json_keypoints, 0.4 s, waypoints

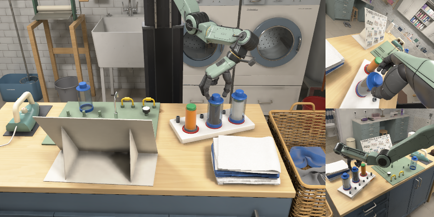R 680 190 1047, 0 0 -100, 8 -100 0, 55, tips 19 19 148, 31 93 150, 8 93 150, -13 48 80. Camera 1926 -94 1725, -86 3 -51, 5 100 -2
{"arm": {"points": [679.5, 190.5, 1167.3, 676.7, 227.8, 1047.3, 682.6, 152.8, 1047.4], "thumb": [19.4, 19.0, 148.4], "index": [30.7, 93.2, 150.1], "middle": [8.3, 93.5, 149.7], "ring": [-13.5, 48.2, 79.7]}}

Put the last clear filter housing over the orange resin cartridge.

{"arm": {"points": [678.4, 188.7, 1182.8, 670.3, 226.8, 1062.8, 686.8, 150.5, 1062.8], "thumb": [19.5, 18.2, 148.4], "index": [30.7, 94.6, 150.1], "middle": [8.3, 94.8, 149.7], "ring": [-13.5, 48.2, 79.8]}}
